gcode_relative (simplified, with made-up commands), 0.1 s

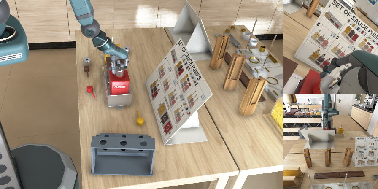R 492 -181 974, 4 6 -100, 86 -51 0, 12, tips -6 28 124, 34 65 125, 7 45 69. Base. Camera 24 -1144 1723, 41 65 -64, 88 -48 7

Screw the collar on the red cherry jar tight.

G91 G1 X0.0 Y0.0 Z0.0 A0.0 B0.0 C0.0 S0.0
M100 (index) -1.2 0.5 0.5
